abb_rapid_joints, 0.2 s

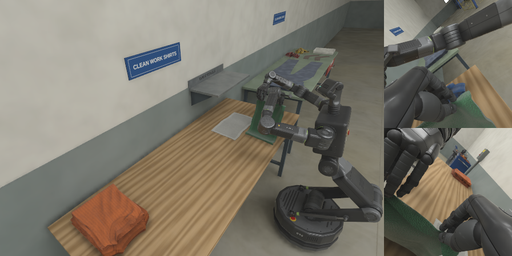R joints 101 38 -63 70 126 -84 -50, 554 -133 271, 1 31 -95, 2 95 31, 0, tips 15 36 125, 22 51 126, 4 50 125, -12 47 122, -28 49 109. L joints 105 18 -68 98 107 -58 -9, 405 -129 271, 0 -30 -95, 2 95 -30, 0, tips 14 -37 126, 22 -53 127, 3 -51 126, -13 -47 121, -28 -48 109. Torso joints 193. Base. Camera 27 1510 1045, 52 -67 -53, -81 -59 -5
T_ROB_R: MoveAbsJ [101.3,38.0,-62.9,69.9,126.1,-83.6,-49.5], vmax, fine, tool0;
T_ROB_R: g_MoveTo 0.0;
T_ROB_R: Set_thumb [15.4,36.1,125.4];
T_ROB_R: Set_index [21.6,50.8,125.7];
T_ROB_R: Set_middle [3.9,50.4,124.9];
T_ROB_R: Set_ring [-12.5,46.9,122.0];
T_ROB_R: Set_little [-27.9,49.3,109.4];
T_ROB_L: MoveAbsJ [104.9,17.7,-68.3,98.0,107.2,-58.0,-8.6], vmax, fine, tool0;
T_ROB_L: g_MoveTo 0.0;
T_ROB_L: Set_thumb [14.2,-37.3,125.7];
T_ROB_L: Set_index [22.1,-53.2,126.5];
T_ROB_L: Set_middle [3.4,-51.4,126.4];
T_ROB_L: Set_ring [-13.0,-47.1,121.3];
T_ROB_L: Set_little [-27.9,-48.4,109.2];
Set_torso [193.0];
Set_base [0.0,0.0,0.0];

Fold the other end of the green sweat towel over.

T_ROB_R: MoveAbsJ [101.2,37.4,-63.2,70.1,125.5,-83.1,-49.2], vmax, fine, tool0;
T_ROB_R: Set_thumb [15.5,50.1,120.7];
T_ROB_R: Set_index [20.7,44.0,122.9];
T_ROB_R: Set_middle [4.1,49.3,123.9];
T_ROB_R: Set_ring [-12.5,46.8,122.0];
T_ROB_R: Set_little [-27.8,49.8,109.4];
T_ROB_L: MoveAbsJ [104.8,18.8,-68.4,98.5,107.8,-58.2,-9.2], vmax, fine, tool0;
T_ROB_L: Set_thumb [15.4,-52.1,121.0];
T_ROB_L: Set_index [20.8,-45.6,124.1];
T_ROB_L: Set_middle [4.3,-47.7,124.3];
T_ROB_L: Set_ring [-12.9,-46.6,121.1];
T_ROB_L: Set_little [-27.8,-48.4,109.2];
Set_base [0.0,0.1,0.0];
